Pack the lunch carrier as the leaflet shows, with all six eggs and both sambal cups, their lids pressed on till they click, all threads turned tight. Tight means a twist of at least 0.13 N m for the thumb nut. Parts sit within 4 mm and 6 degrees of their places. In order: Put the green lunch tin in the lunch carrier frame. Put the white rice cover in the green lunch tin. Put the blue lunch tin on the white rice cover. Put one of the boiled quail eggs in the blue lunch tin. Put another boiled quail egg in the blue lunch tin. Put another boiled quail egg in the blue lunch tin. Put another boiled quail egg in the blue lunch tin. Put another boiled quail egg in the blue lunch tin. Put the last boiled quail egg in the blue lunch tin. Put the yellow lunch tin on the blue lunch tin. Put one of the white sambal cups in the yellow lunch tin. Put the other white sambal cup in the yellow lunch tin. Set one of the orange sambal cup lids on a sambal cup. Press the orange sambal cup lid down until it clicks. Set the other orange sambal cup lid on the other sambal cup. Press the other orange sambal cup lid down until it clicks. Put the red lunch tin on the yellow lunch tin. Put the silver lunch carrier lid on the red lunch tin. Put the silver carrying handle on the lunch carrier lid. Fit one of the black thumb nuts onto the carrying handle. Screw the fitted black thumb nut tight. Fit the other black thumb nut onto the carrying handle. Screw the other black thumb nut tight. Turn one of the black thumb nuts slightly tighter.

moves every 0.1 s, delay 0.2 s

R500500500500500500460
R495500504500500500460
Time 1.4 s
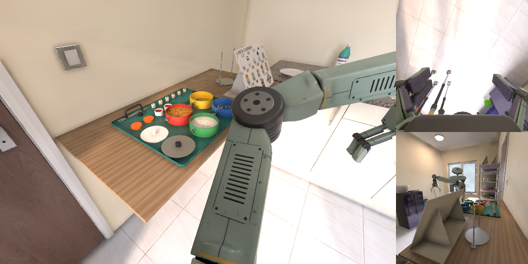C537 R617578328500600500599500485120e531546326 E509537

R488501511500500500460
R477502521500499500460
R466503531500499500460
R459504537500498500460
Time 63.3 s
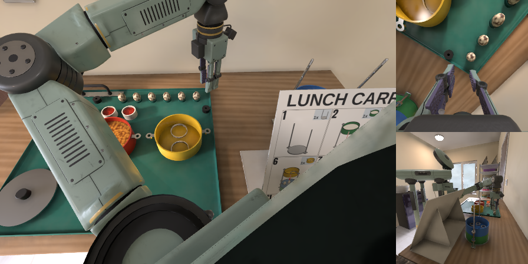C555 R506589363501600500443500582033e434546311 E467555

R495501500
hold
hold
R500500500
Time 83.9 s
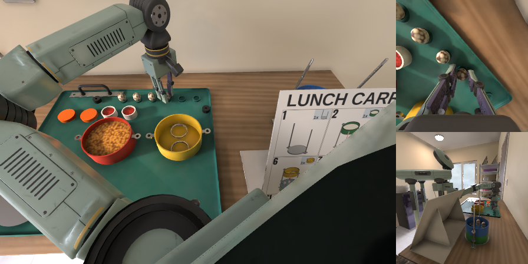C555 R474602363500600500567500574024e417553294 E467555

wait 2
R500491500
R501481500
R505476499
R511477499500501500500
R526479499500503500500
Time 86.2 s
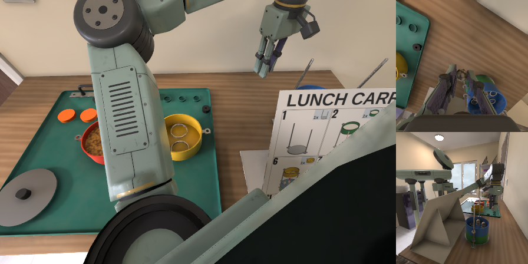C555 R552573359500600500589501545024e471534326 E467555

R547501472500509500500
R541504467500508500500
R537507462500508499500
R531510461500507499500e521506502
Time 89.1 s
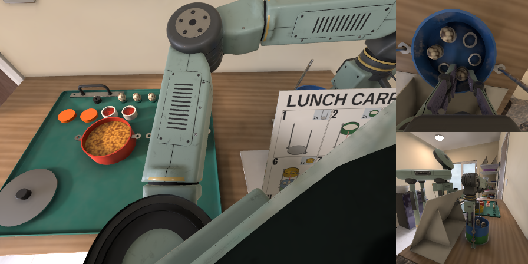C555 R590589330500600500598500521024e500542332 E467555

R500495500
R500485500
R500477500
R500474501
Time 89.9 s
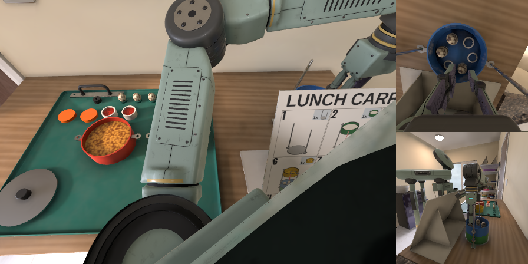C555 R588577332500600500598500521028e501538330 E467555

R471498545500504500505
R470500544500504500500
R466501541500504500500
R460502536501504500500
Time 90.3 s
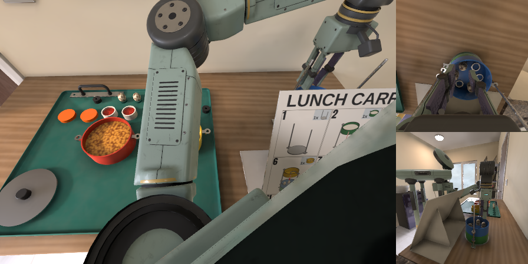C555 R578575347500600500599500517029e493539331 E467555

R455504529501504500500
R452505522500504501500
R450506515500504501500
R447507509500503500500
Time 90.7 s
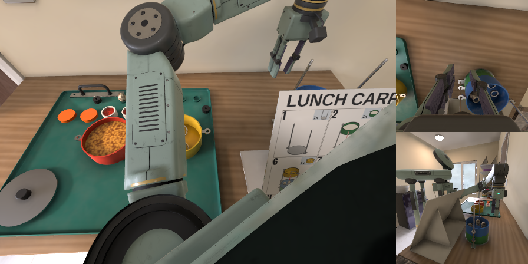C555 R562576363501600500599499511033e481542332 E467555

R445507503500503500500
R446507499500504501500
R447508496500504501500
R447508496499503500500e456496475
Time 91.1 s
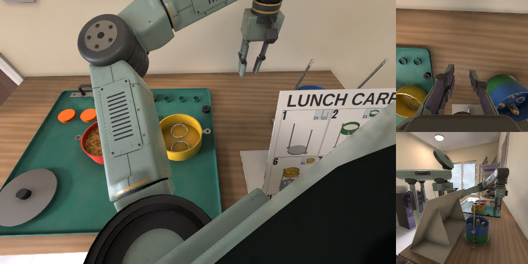C555 R537579367501600500600499505033e463545329 E467555

R447507496499503500500e458494472
R446507496500504501500e460501473
R448508496500504501500
R448508497499503500500e466503471
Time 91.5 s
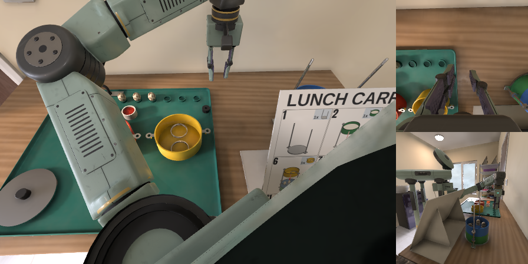C555 R517582366501600500600499501033e443545319 E467555

R446507496499503500500e467496466
R446507495500504501500e470500467
R447508496500504501500e473508471
R447509497500503500500
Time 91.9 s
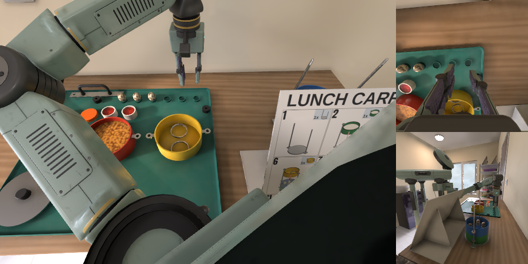C555 R494585364501600500600499495033e428546306 E467555

R449507497500503500500e479505471
R453506496500503501500e484494470
R463505497500502501500e489494477
R475504498
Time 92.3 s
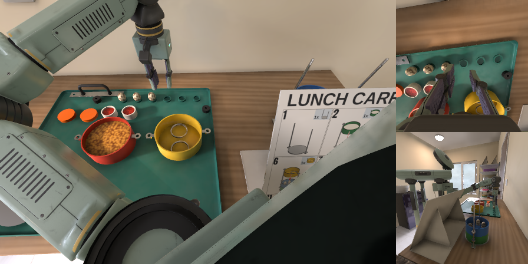C555 R470588362501600500599499489033e417550294 E467555

R487503500500501500500
R495501500
hold
hold
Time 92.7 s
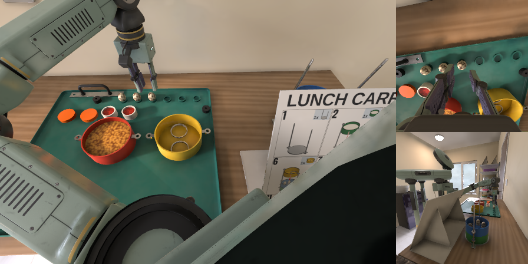C555 R460590361500600500599500488033e414549287 E467555

hold
R500500500
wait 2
R501507502
R501515503
R501523503499500500500
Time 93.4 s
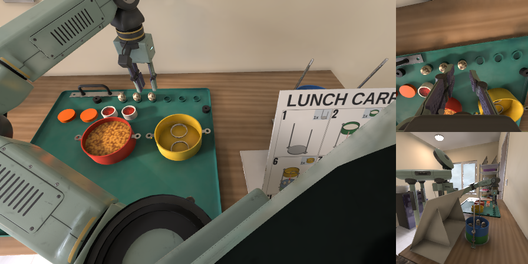C555 R460590361500600500599500487033e413549287 E467555

R501525502
R501519501
R500512501
hold
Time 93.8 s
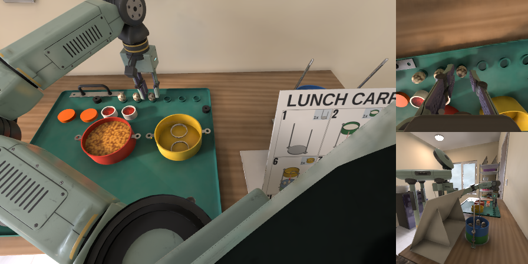C555 R461598363500600499599500487033e413553288 E467555

R500502500
hold
R500500500500501500489
hold
hold
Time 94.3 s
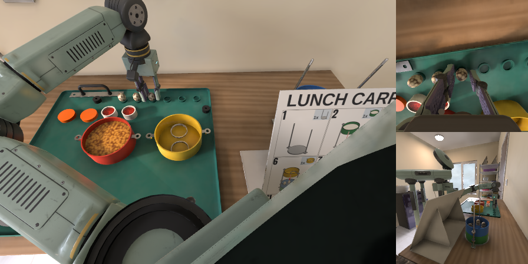C555 R461602363500600499599500487033e412555288 E467555

hold
hold
hold
R500491500
R500481499
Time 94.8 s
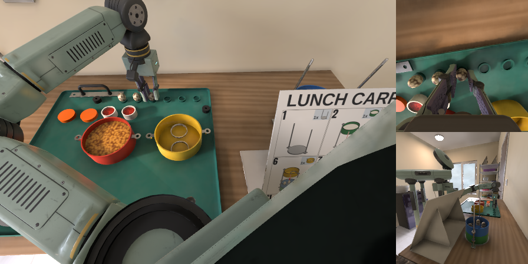C555 R461602363500600499599500486023e412555288 E467555

R504476499
R511476499
R527477497
R541479495
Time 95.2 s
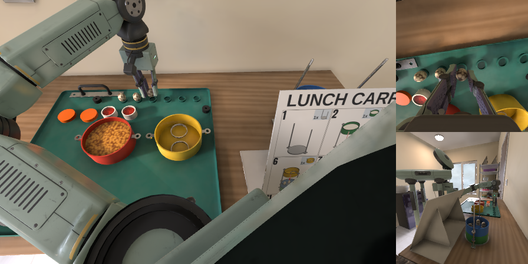C555 R461595363500600500599500486023e413552288 E467555

R551482493500501501500
R553486493
R553487494
R553488494500501499500
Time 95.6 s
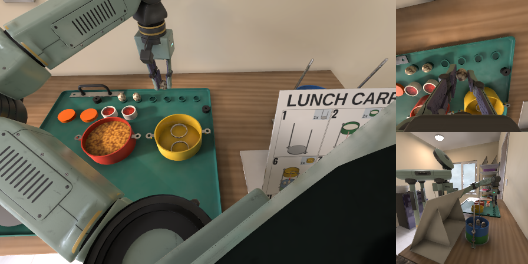C555 R474587361500600500599500486023e419546294 E467555

R554488493e527483521
R554488493
R553487493500501499500
R554488493
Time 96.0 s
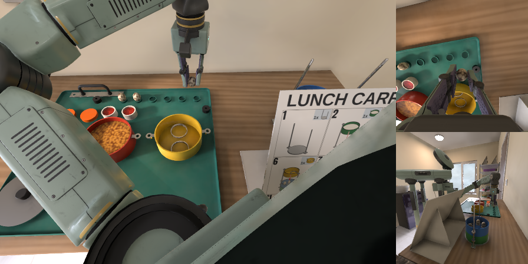C555 R499581358499600500599501485023e430539304 E467555

R554489493e536500529
R554491494500501500500e538503529
R554492494
R554493493
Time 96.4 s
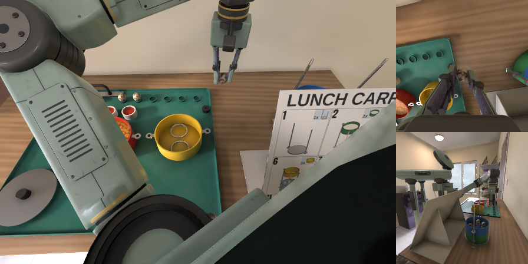C555 R522576355500600500599500484023e444535314 E467555

R554494493500501499500
R555496493e546506520
R555498493e548510519
R555500493501501500500
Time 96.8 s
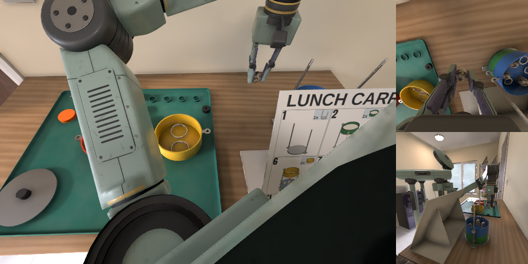C555 R545573352499600499598500483023e463533323 E467555

R554502493
R554505493501501499500
R549507494
R543508495
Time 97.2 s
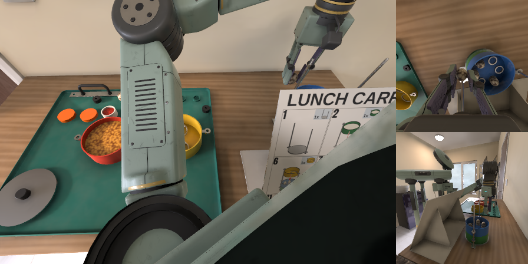C555 R569573349499600500598501482023e484534329 E467555

R531507497
R518505498500501499500
R508503499
hold
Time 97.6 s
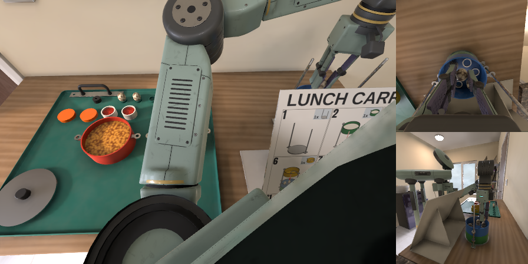C555 R587576346499600500598501481023e501536329 E467555

hold
hold
hold
hold
hold
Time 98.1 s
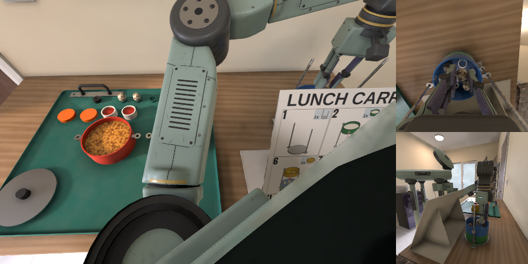C555 R589576346500600500598500480023e503537329 E467555

R500509501
R501519502
R501525503
R501524502
R501517501
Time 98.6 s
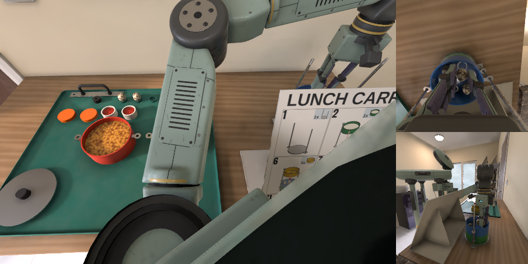C555 R589581347500600500598500480023e502538330 E467555

R501510501
R500505500
hold
R500500500
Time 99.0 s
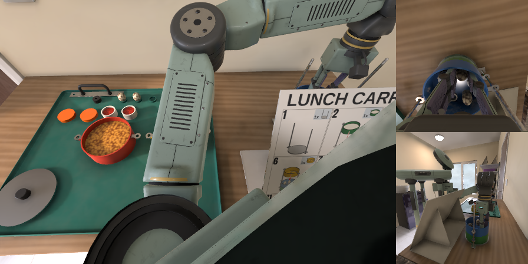C555 R590588347500600500598500480023e502542332 E467555

hold
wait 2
R500500500500500500504
hold
R500495500
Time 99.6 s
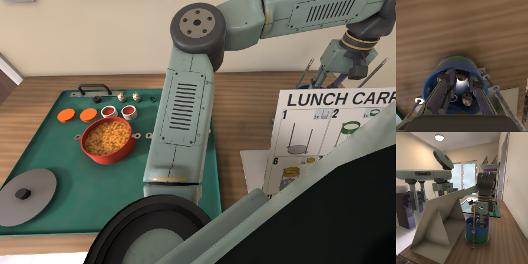C555 R590588347500600500598500480023e502542332 E467555

R500486500
R499474500
R497464500
R489464501
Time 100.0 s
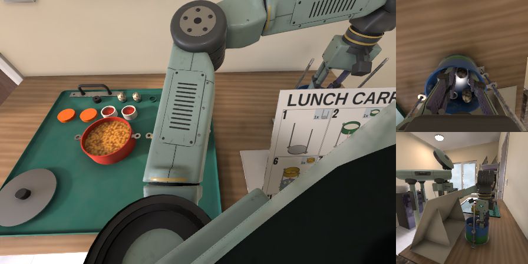C555 R590586347500600500598500480028e502541331 E467555

R476470502500499501500
R465477504500498501505
R461481504500498500500
R458489505
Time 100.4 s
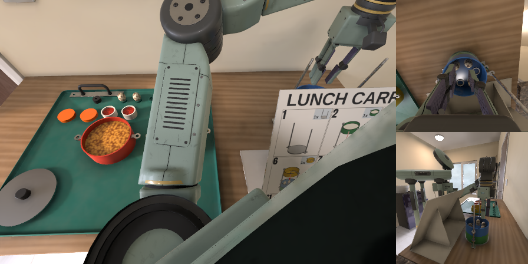C555 R582570348500600500598500481028e499535329 E467555

R454500505500499500500
R451507506500498500500
R448510506499498501500e451504493
R447510506499498501500
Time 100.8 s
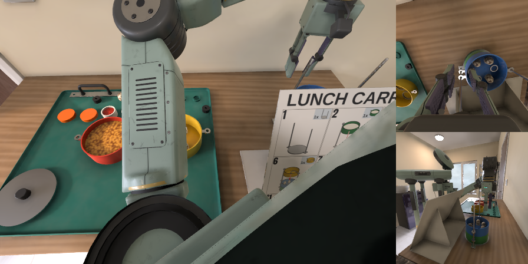C555 R567567350501600501599500483033e483533328 E467555

R447510505
R447511505500498501500
R447511506
R446510506499498500500
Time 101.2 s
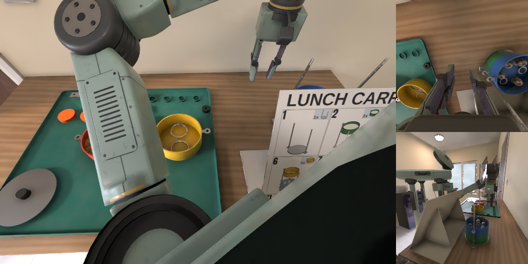C555 R541572352500600500599500486033e462536324 E467555

R447510506499498500500
R447510506500498501500
R447510505500498501500
R447510505500498500500
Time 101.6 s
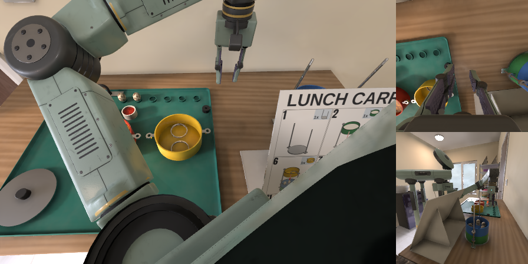C555 R522576354501600500599499488033e443541317 E467555

R447511506500498500500e469503471
R447511506499498501500e473494467
R447509505500498501500
R446510506500498501500
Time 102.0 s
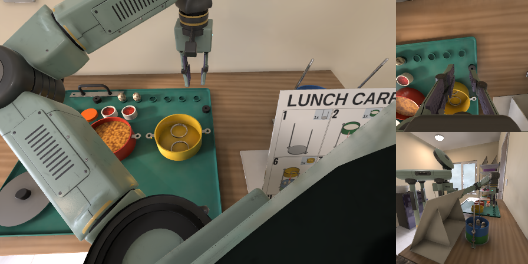C555 R496581357501600500600499492033e428546306 E467555

R447510506500498500500e479510475
R448510506500498500500e483498471
R448510505500498501500e486496473
R449510505500498501500e488503479
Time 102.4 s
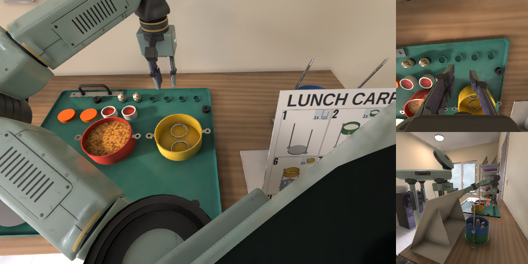C555 R473585359501600500600499495033e418548294 E467555

R454509505
R462507504500499500500
R475505502500499501500
R486503502
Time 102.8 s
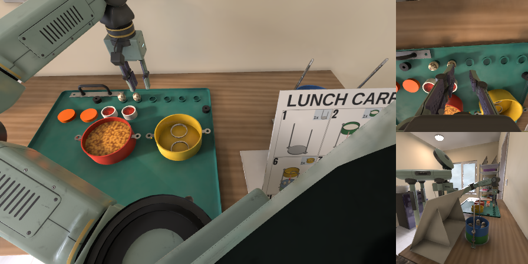C555 R453589362501600500600499497033e413549284 E467555

R495501501
hold
hold
hold
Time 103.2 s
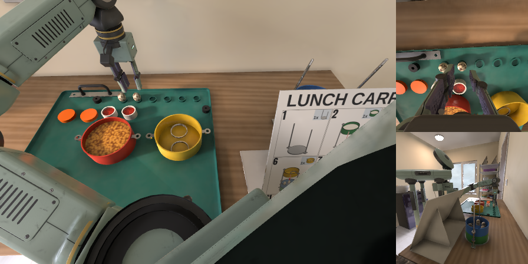C555 R447590362500600500600500497033e411551283 E467555

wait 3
R500507500
R500516500
R501523500
R501524501
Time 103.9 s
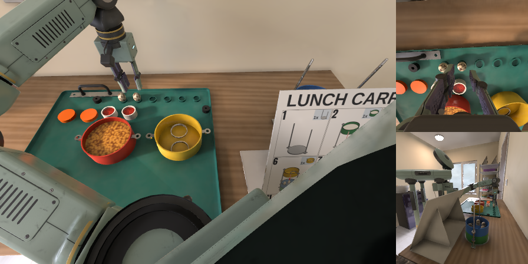C555 R448591362500600500600500497033e411551283 E467555

R500519501
R500512500
R500506500
hold
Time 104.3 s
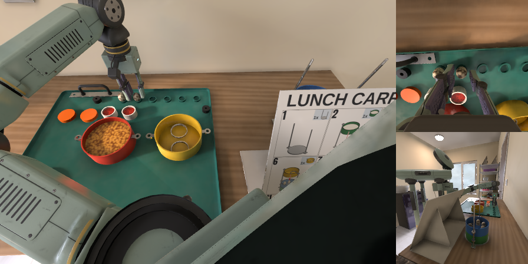C555 R448599362500600500600500498033e410555282 E467555

hold
R500500500500499499490
hold
R500500500500500500500
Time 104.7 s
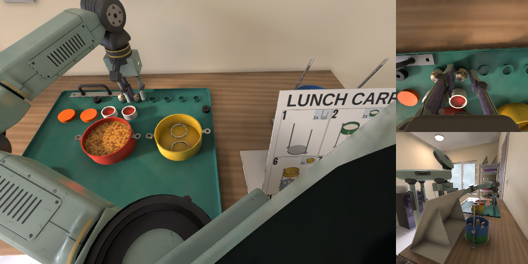C555 R448602362500600500600500498033e410556282 E467555

hold
hold
hold
R500490500
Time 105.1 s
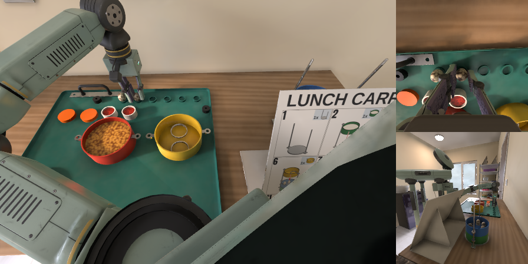C555 R448602362500600500600500498024e409556282 E467555

R501479499
R506472498501501500500
R514473495500503500500
R530475490500505500500
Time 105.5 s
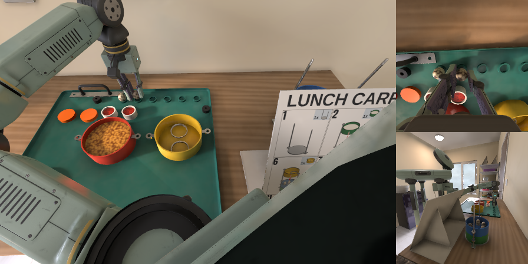C555 R448599362500600500600500498024e410554282 E467555

R544479485500507500500
R550482483500509500500
R552484482499509500500
R552485482499509500500
